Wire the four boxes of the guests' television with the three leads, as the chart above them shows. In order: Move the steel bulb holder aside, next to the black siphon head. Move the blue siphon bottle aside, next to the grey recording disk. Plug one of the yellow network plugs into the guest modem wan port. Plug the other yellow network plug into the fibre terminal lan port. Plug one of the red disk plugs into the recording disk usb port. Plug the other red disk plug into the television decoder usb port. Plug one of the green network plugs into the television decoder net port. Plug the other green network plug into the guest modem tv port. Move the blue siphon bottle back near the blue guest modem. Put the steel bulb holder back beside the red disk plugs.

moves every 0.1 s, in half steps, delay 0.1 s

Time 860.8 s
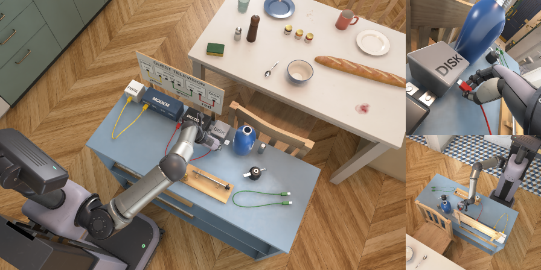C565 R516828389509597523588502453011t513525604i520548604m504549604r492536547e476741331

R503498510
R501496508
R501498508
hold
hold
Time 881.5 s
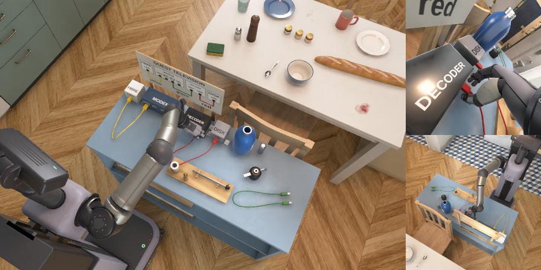C565 R496828403506599511589500454027t512520604i520559605m505559605r492534555e465744345

hold
Rt500504500i500496500m500496500
Rt500505500i500495500
Ri500495500m500496500
Rt500504500i500495500m500496500
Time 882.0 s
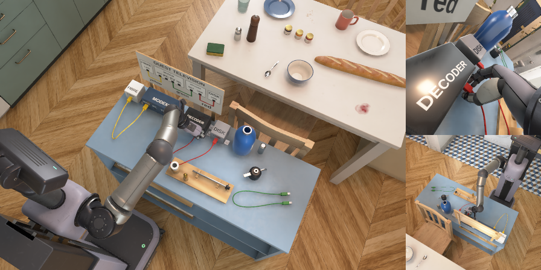C565 R496828403506599511589500454020t512523604i520555605m505556605r492534555e465745345

Rt500502500i500495500m500496500
Rt500499500i500495500m500496500
Ri500494500m500496500
Ri500500499m500496500
Ri500501499m500495500
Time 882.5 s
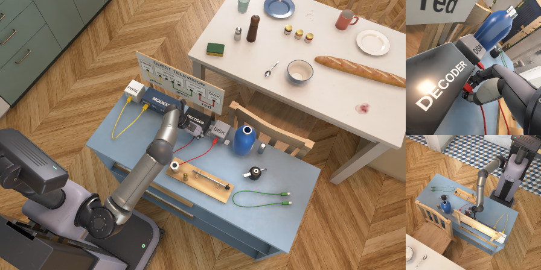C565 R496828403506599511589500454014t512523605i520549606m505550605r492534555e465745345

Rm500495500
Rt501509498i499495499m500498498
Rt501516496i498491498m500495497r500500498
Rt502522493i498489497m499492495
Rt502520493r500500498
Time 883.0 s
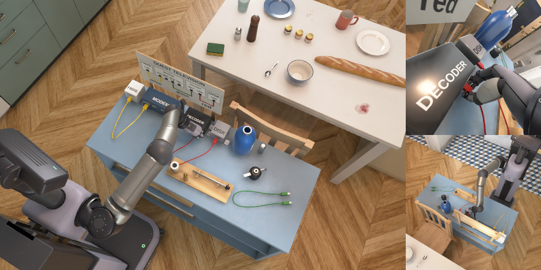C565 R496828403506599511589500454012t513524604i520548605m506548605r492534554e465745345

Rt502520493i498489496m499491495r500500498
Rr500500498
Rr500500498
hold
Rm500491496r500500498
R496496498t503529487i497484493m500486493r500500498
R494496499t505537481i496480490m499483490r500500498
R494494501500502500500t505537480i498479490m497482490r500501498
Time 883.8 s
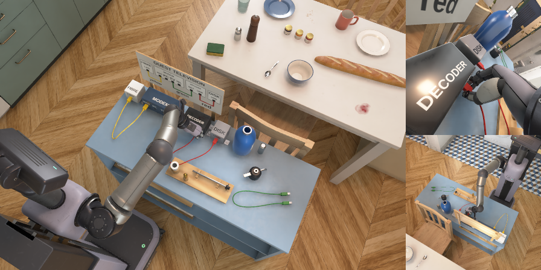C565 R496828403506599511589500454010t512525604i518548605m507548605r492534550e465745345

R494496505t505538479m496482489
R495496511
R496498515
R496498519t505537480i496478489m499481489r499501499
R497500523
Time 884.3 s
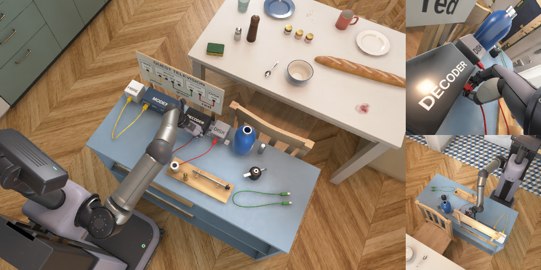C565 R496828404506599510588500453010t512526604i519549606m505548605r492535548e464746346

R495498525
R495498527
R495496525
R499496522
R500496520
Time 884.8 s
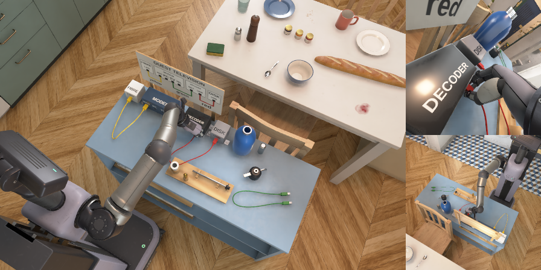C565 R496828404506599509588499452009t509527604i521549606m504549606r491536547e463748347

hold
hold
hold
R497498506
R498498496t507528488i496483493m500484492
R497498494t502510497i499494498m500494498
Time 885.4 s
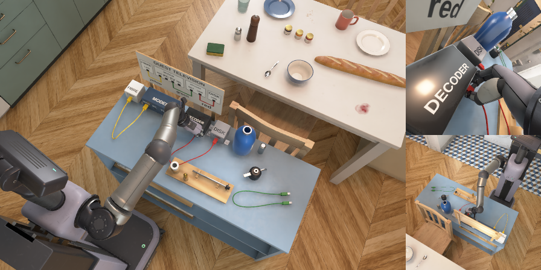C565 R496828405506599510588499452009t508527603i521549606m504549606r491536547e463748347

Rt499500500i500501500m499501500
Rt499498500i500502500m499502500
Rt499497499i500503499m500503499
Rt500496499i500503499m500503499
Rt502494500i499509499m500508499r500499504
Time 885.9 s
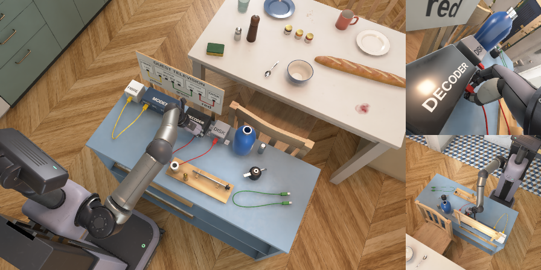C565 R496828404506599511588500453015t508524604i521552606m504552606r491536547e464746346

Rt503496501i499507500m501506500
Rt504498501i499504500r501499504
Rt503500501r501499504
R498496498i500499500r500499504
R496490496r500499503
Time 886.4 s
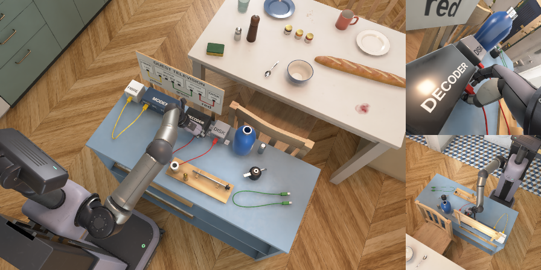C565 R496828404506599511588500453027t512519604i520559605m505559605r492535552e464746346

R495484493502500500500
R490476487509500495500r500500501
R486470481517500490500
R481466476528500485500
R477468474536500480500
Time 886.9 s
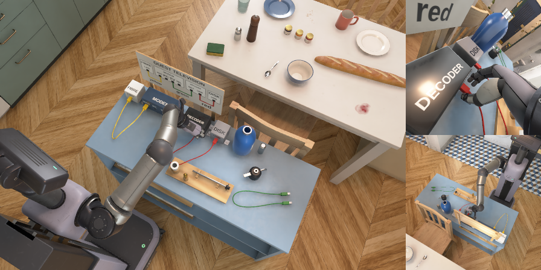C565 R496825403508599514588500453027t512520605i520559605m505559605r492534555e465742344

R479474474534500482500
R482480480528500485500
R488486487519500492500
hold
hold
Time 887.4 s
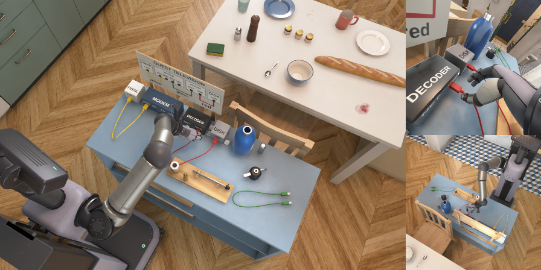C565 R493820399519592534588500453027t512520605i520559605m505559605r492534555e465732338

hold
hold
R495494494504500498500
R493486491509500495500
R488474483517500490500
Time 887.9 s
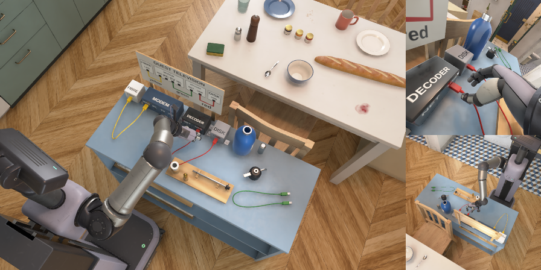C565 R492819399519591537588500453027t512520605i520559605m505559605r492534555e465731338

R485464476524500485500
R478458462532500482500
R472458451536500480500
R465460438536500480500
R462464434534500482500
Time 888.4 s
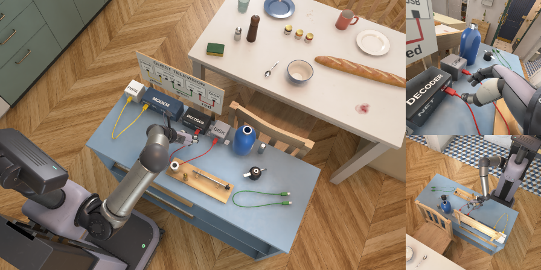C565 R489812393529580553588500453027t512520605i520559605m505559605r492534555e464724333

R465472442528500485500
R473480455523500489500
R483488472
hold
hold
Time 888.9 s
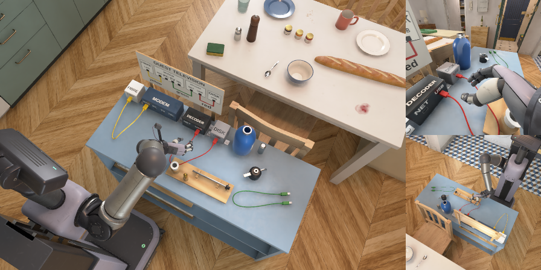C565 R484807384535567565588500453027t512520605i520559605m505559605r492534555e463719328

hold
hold
B500497500
B500487500
B500472501
B500457501
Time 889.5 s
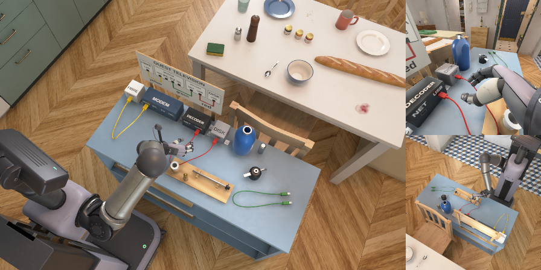C565 R486807382535567565588500453027t512520605i520559605m505559605r492534555e464718327

B500446501
B499440501
B499437501
B500439501
R496498500 B500444501
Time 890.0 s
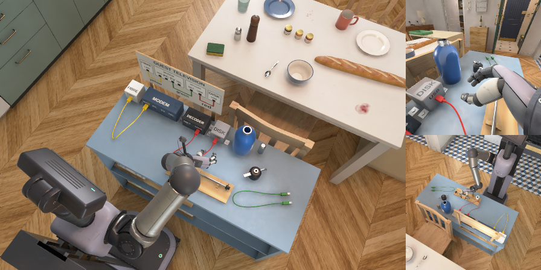C565 R512807368535567566588500453027t512520605i520559605m505559605r492534555e488718314

B500454501
B500466501
B500481501
hold
hold
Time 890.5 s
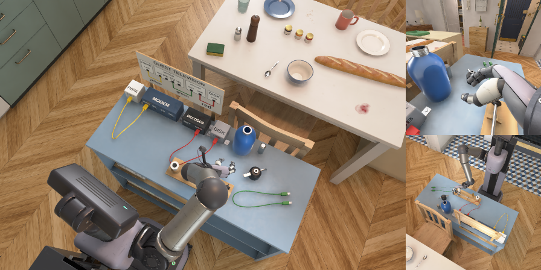C565 R528807360534567566589500454027t512520605i520559605m505559605r492534555e506718305

hold
hold
hold
hold
hold
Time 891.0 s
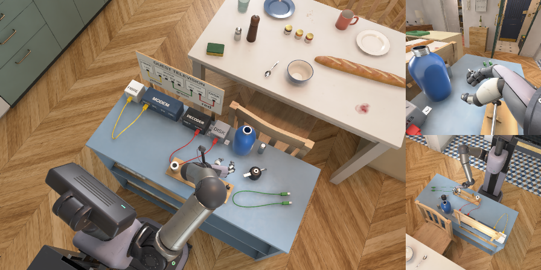C565 R527807360534567566589500454027t512520605i520559605m505559605r492534555e506718305

hold
R509502491500506500500t500506500i500495500m500495500
R524504481500514500500
R545510467500524502500t500506500i500494500m500495500
R561514455500534504500t501505499i500497499m500497499
